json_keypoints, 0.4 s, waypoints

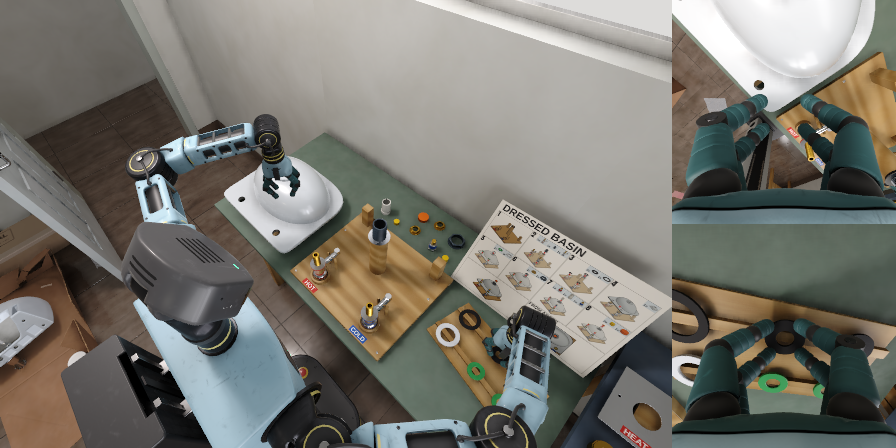R 561 -357 31, 0 -1 -100, 0 -100 1, 19, tips 18 -18 129, 19 18 130, -19 20 129, -19 -18 130. L 412 371 248, 0 0 -100, 81 -59 0, 33, tips 19 25 131, 19 -25 131, -19 -25 131, -19 25 131. Base. Camera 111 -288 1013, 35 47 -81, 74 -67 -7
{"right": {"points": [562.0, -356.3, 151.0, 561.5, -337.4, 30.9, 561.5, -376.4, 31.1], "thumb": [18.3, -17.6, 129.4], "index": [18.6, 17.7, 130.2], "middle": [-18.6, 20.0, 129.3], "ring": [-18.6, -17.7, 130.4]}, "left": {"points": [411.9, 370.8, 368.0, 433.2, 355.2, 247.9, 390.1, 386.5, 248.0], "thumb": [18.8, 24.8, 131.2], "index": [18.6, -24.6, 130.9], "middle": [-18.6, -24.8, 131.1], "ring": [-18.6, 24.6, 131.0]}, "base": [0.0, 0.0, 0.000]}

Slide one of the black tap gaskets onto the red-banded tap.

{"right": {"points": [561.0, -357.2, 175.6, 563.4, -346.3, 55.6, 558.8, -368.2, 55.6], "thumb": [18.4, -15.4, 129.1], "index": [18.6, 7.1, 127.1], "middle": [-18.6, 14.3, 128.3], "ring": [-18.6, -5.9, 125.9]}, "left": {"points": [412.2, 371.4, 368.1, 433.2, 355.2, 248.0, 389.8, 387.3, 248.2], "thumb": [18.8, 25.0, 131.2], "index": [18.6, -25.5, 130.9], "middle": [-18.6, -24.7, 131.1], "ring": [-18.6, 24.9, 131.1]}, "base": [-0.7, 0.2, 0.000]}
